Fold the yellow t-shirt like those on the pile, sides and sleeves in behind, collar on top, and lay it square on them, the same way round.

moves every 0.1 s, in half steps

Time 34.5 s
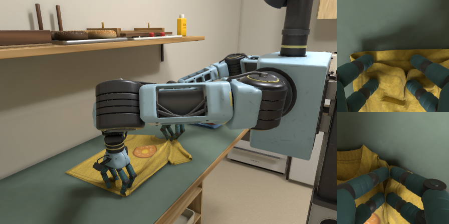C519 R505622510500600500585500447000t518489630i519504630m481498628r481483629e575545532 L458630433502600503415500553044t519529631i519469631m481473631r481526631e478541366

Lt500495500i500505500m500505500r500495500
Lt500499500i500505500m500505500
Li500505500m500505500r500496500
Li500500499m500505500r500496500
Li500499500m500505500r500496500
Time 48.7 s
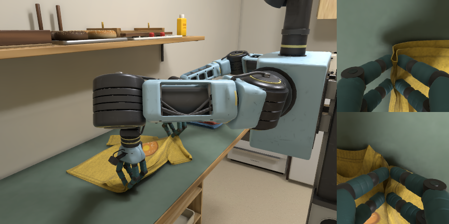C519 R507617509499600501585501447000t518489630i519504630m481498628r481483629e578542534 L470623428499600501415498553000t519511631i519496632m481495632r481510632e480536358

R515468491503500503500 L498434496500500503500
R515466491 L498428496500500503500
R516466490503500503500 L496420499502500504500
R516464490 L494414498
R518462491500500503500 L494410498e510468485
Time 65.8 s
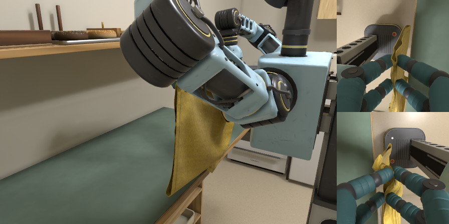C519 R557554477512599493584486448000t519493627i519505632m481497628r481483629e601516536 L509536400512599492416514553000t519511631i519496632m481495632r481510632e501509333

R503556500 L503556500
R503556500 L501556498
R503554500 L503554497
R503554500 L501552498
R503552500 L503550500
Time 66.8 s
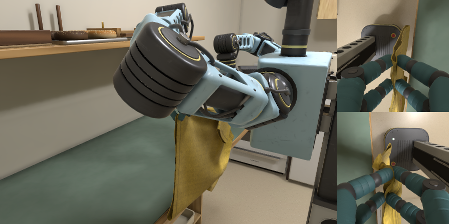C519 R557573478512599493584486448000t519493627i519505632m481497628r481483629e601524539 L509555400512599492416514553000t519511631i519496632m481495632r481510632e499518330

L501516498
hold
hold
L503500500
R501500498 L503500500
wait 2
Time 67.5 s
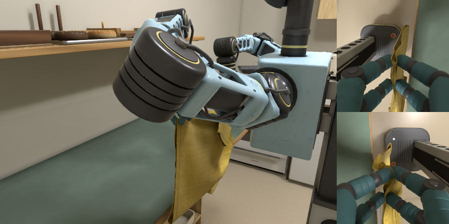C519 R557576477512599493584486448000t519493627i519505632m481497628r481483629e601524539 L509558400512599493416514553000t519511631i519496632m481495632r481510632e498519330

R503500500
hold
R499500502502500501500 L499500502502500501500
R493500505 L493500505e502494501
R488500508502500504500 L488500508502500504500e502490501
R486500511502500504500 L484500510503500505500
R481502513503500505500 L483500512503500505500
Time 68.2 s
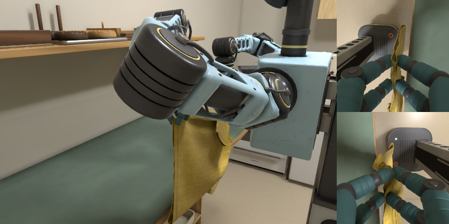C519 R555576479510599493584488448000t519493627i519505632m481497628r481483629e601524539 L507559402510599494416512553000t519511631i519496632m481495632r481510632e499518330

R481502513503500505500 L480500512503500505500
R479502514505500507500 L479500514505500507500
R476502517504500508500 L475500515504500508500
R473502517505500509500 L473500517505500509500
R472502518505500509500 L472502518505500509500
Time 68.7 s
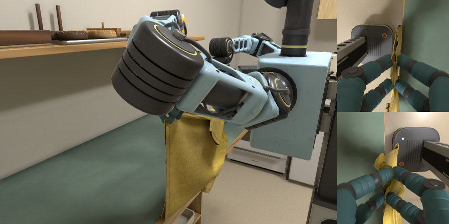C519 R551577482506600496585492448000t519493627i519505632m481497628r481483629e600524539 L503559404506600496415507553000t519511631i519496632m481495632r481510632e498517332

R471502520505500509500 L471502520505500509500
R468502520505500509500 L469502519505500509500
R467502522507500511500 L467502522507500511500
R465502523507500511500 L467502522507500511500
R465504523508500512500 L464504522507500511500
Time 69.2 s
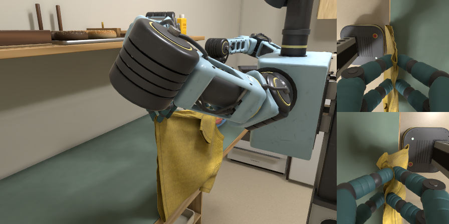C519 R544577486500600499585499448000t519493627i519505632m481497628r481483629e599525539 L496560409500600500415500553000t519511631i519496632m481495632r481510632e497517333

R463504524508500512500 L463504524507500511500
R461504525508500512500 L461504525508500512500
R461504525508500512500 L460504524509500515500e497492510
R460504527509500515500 L459504526509500515500e498490509
R459504526509500515500 L459504526509500515500
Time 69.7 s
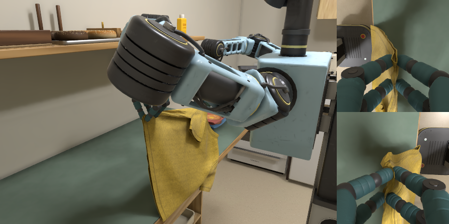C519 R536578491493600504585508448000t519493627i519505632m481497628r481483629e597525539 L488561414492600504416491553000t519511631i519496632m481495632r481510632e496516335

R457504527510502516500 L457504527510500516500
R456506529510500516500 L457504527510500516500
R456506529510500516500 L456506529510500516500
R455506530510500516500e496496499 L456506529510500516500
R456506529510500516500e491498498 L456506529510500516500
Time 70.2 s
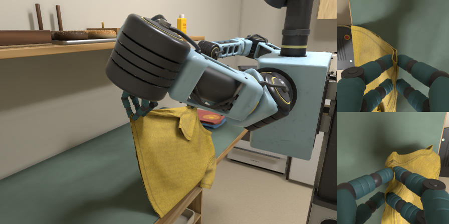C519 R526580497482598511583521449000t519494627i519505632m481497628r481483629e596526539 L478562420482598511417479552000t519511631i519496632m481495632r481510632e495515338

R456506529510500516500e491500498 L454506527510500516500
R456508529509500515500e488506498 L454508527510500516500
R456510529509500515500e488506498 L456510529509500515500
R456512529509500515500 L456512529510500513500
R456516529509500515500 L457514527510500513500
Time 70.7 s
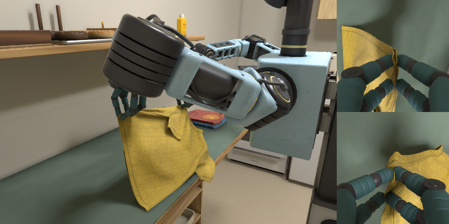C519 R517582503473595517581532450000t519494627i519506632m481497628r481483629e594526538 L469564426473595517420468550000t519511631i519496632m481495632r481510632e493515340

R457520527509500515500 L457518527509500515500
R457522527509500515500 L459520526509500515500
R459524526509500515500 L459524526509500515500
R460526527509500515500 L459526526510500513500
R461528525508500512500 L460528524508500512500
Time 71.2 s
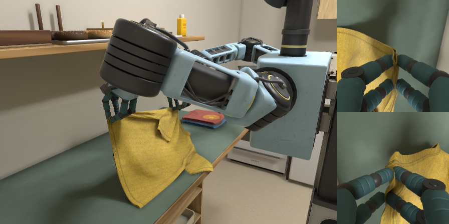C519 R508586508465591522578541452000t519494627i519506632m481497628r481483629e591529538 L460568431465591522423459548000t519511631i519496632m481495632r481510632e491516343

R461528525507500511500 L461528525508500512500e490500518
R463530524505500509500 L463528524
R464530525504500508500 L464528522505500507500
R465530523505500507500 L467528522503500505500
R467528522 L467528522503500505500
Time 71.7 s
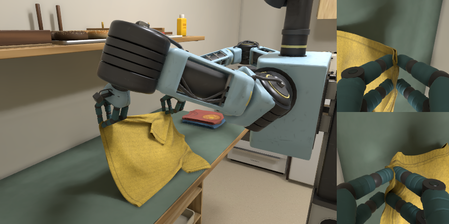C519 R501592512460589524576546454000t519494627i519505632m481497628r481483629e588532538 L453574435461589524425454547000t519511631i519496632m481495632r481510632e489516347

R468528520502500504500 L468530520
R468528520502500504500 L468528520502500504500
R471530520e479510494 L471530520502500504500e483522525
R472530518 L472528518e482524522
R475530518 L473528517
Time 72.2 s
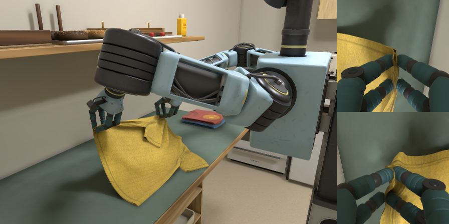C519 R494598517459588525575548454000t519494627i519505632m481497628r481483629e584534536 L446580440459588525426452547000t519511631i519496632m481495631r481510632e486518352

R475528518502500504500 L475528515503500503500
R476528517 L476528514
R477528515 L479528514
R480526515 L479526514
R481524513 L481526513
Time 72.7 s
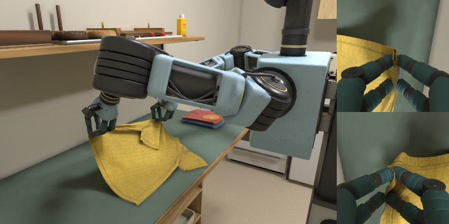C519 R489604520458587526574549455000t519494627i519505632m481497628r481483629e581537535 L441586443458587526426451546000t519511631i519496632m481495631r481510632e483521356

R483524512 L483524512
R484524510 L484522510
R487522510 L485520509500500503500
R487518507 L487520507
R489516507 L488518508
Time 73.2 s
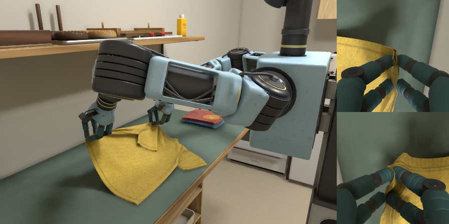C519 R485608522458587526574550455000t519494627i519505632m481497628r481483629e578539534 L437590445458587526427450546000t519511631i519496632m481495631r481510632e482523359

R489516507 L491516508
L493510505
R497506503
hold
hold
hold
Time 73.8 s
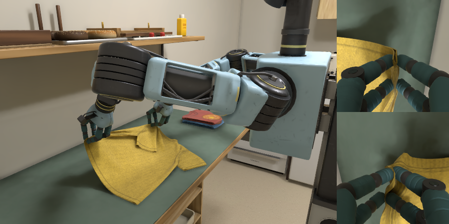C519 R484610523458587526574550455000t519494627i519506632m481497628r481483629e577541533 L436592446457587526427450546000t519511631i519496632m481495631r481510632e481524361

hold
R499502502 L499500502
R497504503 L495504503
R495508503 L491506508
R493512505498502499500 L488508508
R489514507 L486510511498500499500
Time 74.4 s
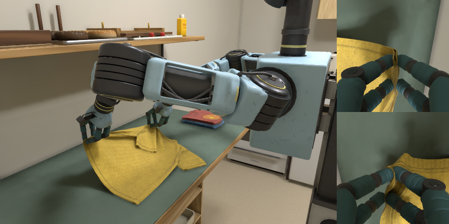C519 R483611523458587526574550455000t518494627i519505632m481497628r481483629e576541533 L435593447457587526427450546000t519511631i519496632m481495631r481510632e481524362

R488516508498500496500 L483510512
R488518508498500496500 L481512513
R488520508498500496500 L481514513
R487522510498500496500 L480516515501500498500
R485524509497500495500 L480518515
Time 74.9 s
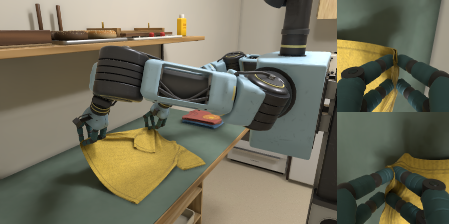C519 R480615525460588525575547454000t519494627i519505632m481497628r481483629e573543531 L431596449458587525426451546000t519511631i519496632m481495631r481510632e480526366

R485524509495500493500 L479520516500500497500
R487524510495500493500 L477522515
R488526508495500493500 L479524516
R488526508495500493500 L477526515498500499500
R488524508496500492500 L476526517
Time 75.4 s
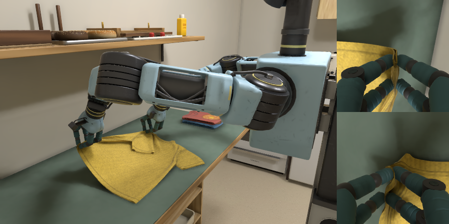C519 R477620527464591522577542452000t518494627i519506632m481497628r481483629e569547528 L426601453460588525425453547000t519511631i519496632m481495631r481510632e479529372

R488524508496500492500 L475528515
R488524508495500491500 L476532517498500499500
R491522508494500492500 L475532515
R493520505494500492500 L480534515
R495518506495500493500 L483536512
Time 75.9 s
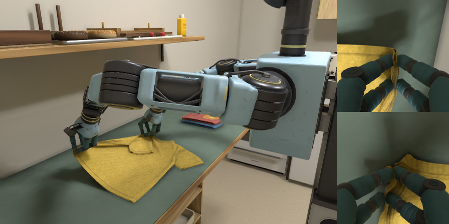C519 R475625528470593518580536451000t518494627i519505632m481497628r481483629e565550524 L421606456461589524425454547000t519511631i519496632m481495631r481510632e478534379

R496516505497500495500 L492538506e501520527
R497512503497500495500 L501540498
R499508502 L511538493
L519540487
L524538486502500501500
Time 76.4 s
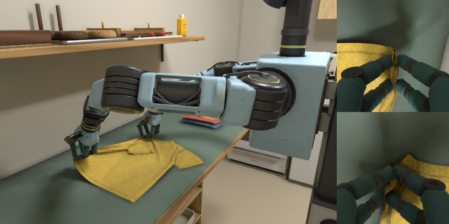C519 R474628529473595516581531450000t518494627i519505632m481497628r481483629e562552521 L421615456461589524425454547000t519511631i519496632m481495631r481510632e478537381

L527536483503500503500
L530532483502500504500
L531526481502500504500
L532522480502500504500e497514475
L532520480505500504500e497516472
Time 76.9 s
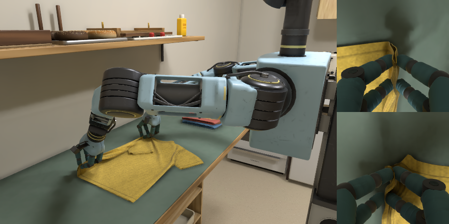C519 R474628529473595516581531450000t518494627i519505632m481497628r481483629e562552521 L425621453459588525426452546000t519511631i519496632m481495631r481510632e478538377

L532518480503500503500e497516475
L531518481
L530516483
L528516484
L525514485
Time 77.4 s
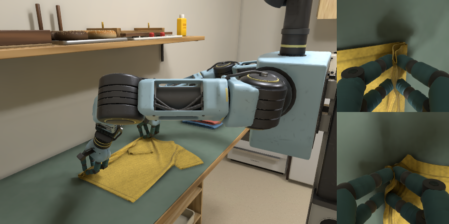C519 R474628529473595516581531450000t518494627i519505632m481497628r481483629e562552521 L430624450458587526426450546000t519511631i519496632m481495631r481510632e478539372

L523512485
L521512486
L519510487
L517510488
L516506490
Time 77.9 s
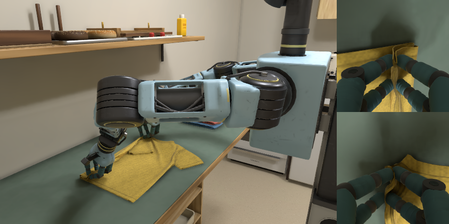C519 R474628529473595516581531450000t518494627i519505632m481497628r481483629e562552521 L435627447458587526426450546000t519511631i519496632m481495631r481510632e478540369

hold
hold
L504500498
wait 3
Ri500461468m500472476 Lt500472483i500540467m500537469r500460470
Rt500510495i500473480m500484487r500524488 Lt500482489i500527479m500526481r500471481
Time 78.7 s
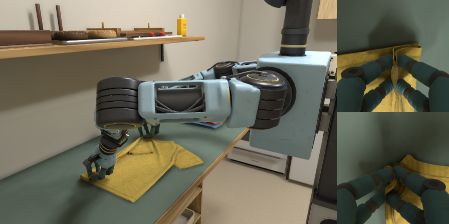C519 R474628529473595516581531450000t518494627i519505632m481497628r481483629e562552521 L436628446458587526426450546000t519511631i519496632m481495631r481510632e478540369

Rt500491502i500501495m500510500r500504498 Lt500502498i500499495m500498496r500497495
Rt500478504i500522499m500530503r500489502 Lt500517500i500477499m500477499r500517499
Rt500475504i500526499m500534504r500485502 Lt500521501i500473500m500474500r500521500
Ri500525501m500529503r500484503 Lt500519501i500474501m500475501r500522501
Rt500493501i500512500m500515501r500492501 Lt500508500i500486500m500487500r500511500
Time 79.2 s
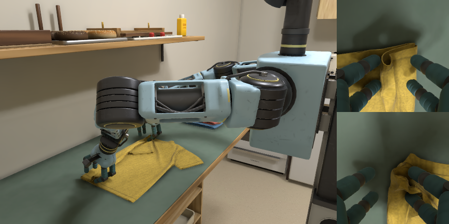C519 R474628529473595516581531450043t518469631i519529631m481525630r481471631e562552521 L436627446458587527426450546039t519531631i519476630m481475630r481529631e478540369

Rt500499500i500504500m500511500 Lt500501500i500489500m500490500r500504500
Li500490501m500491501
Rt500501500m500509501 Li500490501m500490501r500499500
R501500498i500499500m500509501 L501502498i500489502m500490502
L501500498i500489502m500489502
R500498500 L501500498i500488502m500489502
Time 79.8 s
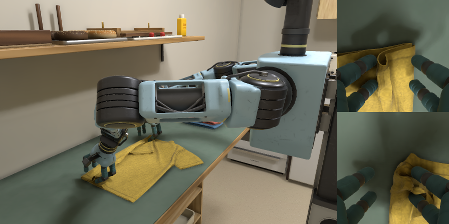C519 R474627529473595516581531450044t518470631i519530631m481529630r481470631e562552521 L435627447458587527426450546042t519530631i519472630m481472630r481530631e478540369

R500498500m500509502 L501498498
R499496502 L501498498i500489501m500490501
R499496502 L501498498
R499496502 L500496500m500492501
R499498502m500505501 L500496500
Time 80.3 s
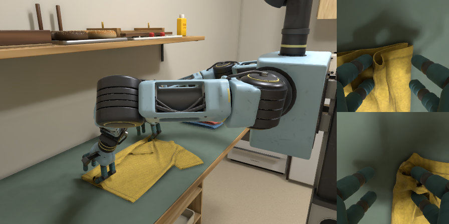C519 R473627530473595516581531450044t518470631i519530631m481533632r481470631e561552520 L435626447458587526426450546048t519530631i519466631m481466631r481530631e478540369

R499498502 L500496500i500494501m500495501
Rm500503500
Rm500502500 Li500498500m500498500
Rm500501500 Li500499500m500499500
Rm500499500 Li500501500m500501500
Li500502500m500502500
Rm500498500 Li500502500m500503500
Rm500498499 Li500503500
Rm500497499 Lm500503499
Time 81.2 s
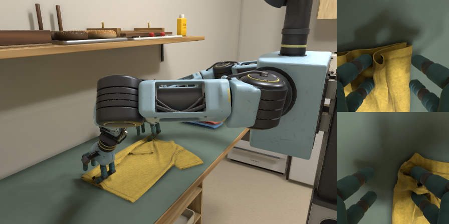C519 R473627530473595516581531450044t518470631i519530631m481533632r481470631e561552520 L435626447458587526426450546048t519530631i519466632m481467632r481530631e478539369

Li500503499m500503499
R503496500m500498500 L503496500
R504492498m500498500 L504490498
R504486498502500501500 L508484496i500501500
R504482498503500503500 L509478495
R506478499 L513474493498500499500
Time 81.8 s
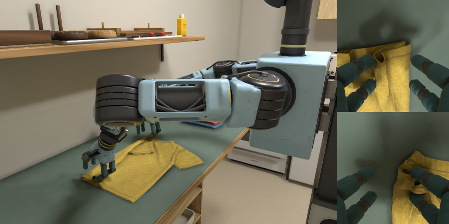C519 R473625530473595517581532450044t518470631i519530631m481530631r481470631e562551521 L435624446458587526426450546044t519530631i519470631m481470631r481530631e478539368

R506474499502500504500m500501500 L516470493497500497500
R507472498502500504500 L519466490497500495500
R505468497 L523466488495500493500
R507466498 L524464486495500491500
R509466495 L531464484493500489500
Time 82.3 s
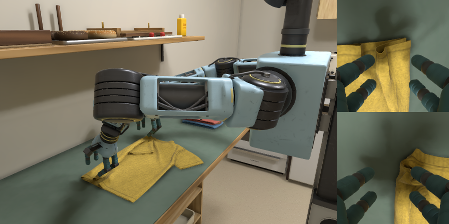C519 R473620530471594518580534451044t518470631i519530631m481530631r481470631e564548523 L439618444461589524425454547044t519530631i519470631m481470631r481530631e479535364

R511466493 L534464481492500488500
R514464489 L538464479490500484500
R519464487498500499500 L540464476488500483500
R522464482498500496500 L543466476488500480500
R525464482 L546472473488500480500
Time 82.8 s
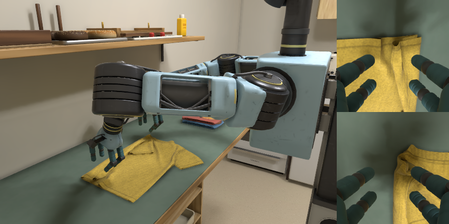C519 R475613528471594517580534450044t518470631i519530631m481530631r481470631e566544526 L446612440470593519421464549044t519530631i519470631m481470631r481530631e480532361

R525468479498500496500 L546478473488500480500
R525472479497500495500 L546486473488500480500
R525474479497500495500 L546492473487500481500
R525478476495500493500 L546496473488500483500
R525480476495500493500 L546498473488500483500
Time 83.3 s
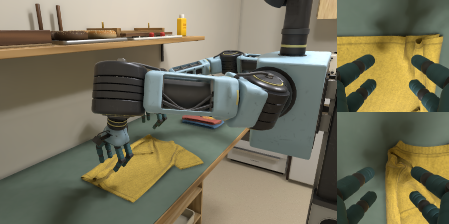C519 R480608524474595516581530450044t518470631i519530631m481530631r481470631e569541528 L454609435482598511417478551044t519530631i519470631m481470631r481530631e481531358

R523480475495500493500e502484501 L544498474490500484500e502500494
R523482475495500491500 L544498474490500484500e502498494
R521486474495500491500 L543498476490500484500e502498494
R521488474495500491500 L540498476491500485500e501498498
R520490475495500491500 L538500479492500488500
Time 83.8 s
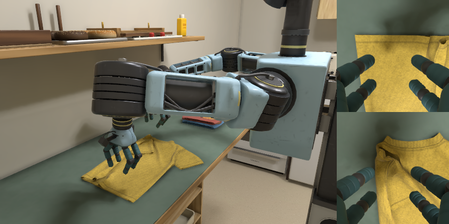C519 R484605518480597513583524449044t518470631i519530631m481530631r481470631e569538528 L463609430493600505415492552044t519530631i519470631m481470631r481530631e481530356

R519492477494500492500 L535500479492500488500
R518492478494500492500 L531500481493500489500
R515494481495500493500 L527498483495500491500
R513496484497500495500 L523498488495500493500
hold
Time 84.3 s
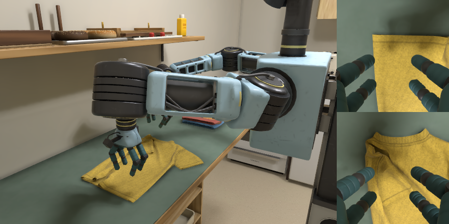C519 R487604514485598509584518448044t518470631i519530631m481530631r481470631e569538528 L469609426499600501415499553044t519530631i519470631m481470631r481530631e482530354

hold
R504498498
hold
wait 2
R504498498 L505500497 B501500500
R508498496 L509500495 B503500500
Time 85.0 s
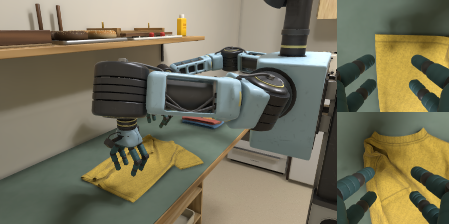C519 R487604514485598509584517448044t518470631i519530631m481530631r481470631e569538528 L469609426500600500415500553044t519530631i519470631m481470631r481530631e482530354

R513500493 L515500491 B506500500
R519500490 L519498490 B509500500
R525500485 L524498486 B512500500
R530500483 L528498482 B513500500
R533500478 L533500478 B514500500
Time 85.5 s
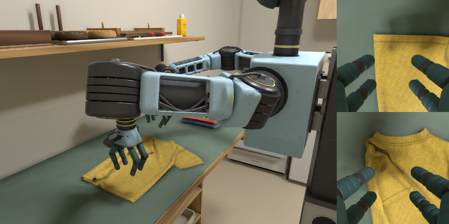C519 R487604515485598509584518448044t518470631i519530631m481530631r481470631e567537532 L468609427499600500415500553044t519530631i519470631m481470631r481530631e478530354

R537498476 L536498478 B515500500
R537498476 L537498476 B516500500
R536500478 L536498478 B515500500
R534500481 L533500478 B513500500
R532498482 L531500481 B512500500
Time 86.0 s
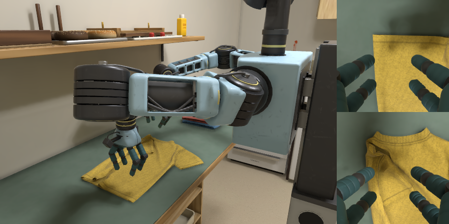C519 R486604515485598509584518448044t518470631i519530631m481530631r481470631e565536539 L468609427499600500415499553044t519530631i519470631m481470631r481530631e474531353

R530498483 L530498483 B510500500
R523498488 L523498488 B507500500
R515500491 L515498491 B504500500
hold
hold
